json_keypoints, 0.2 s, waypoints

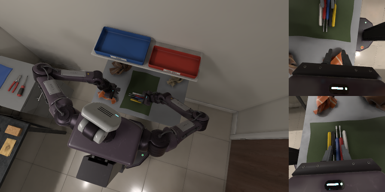R 388 -38 792, 1 67 -74, 100 -2 0, 30. L 340 147 862, 0 -26 -97, -100 2 0, 30. Base. Camera 66 -163 2041, 27 8 -96, 27 -96 0
{"right": {"points": [386.1, -118.1, 881.2, 362.9, -37.5, 791.8, 412.8, -38.3, 792.0]}, "left": {"points": [340.3, 178.4, 977.9, 315.0, 147.7, 862.0, 364.9, 146.6, 862.1]}, "base": [0.0, 0.0, 0.000]}

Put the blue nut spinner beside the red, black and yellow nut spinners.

{"right": {"points": [385.6, -121.5, 896.2, 362.3, -41.0, 806.8, 412.3, -41.8, 807.1]}, "left": {"points": [340.2, 178.2, 978.1, 315.0, 147.6, 862.1, 364.9, 146.6, 862.3]}}
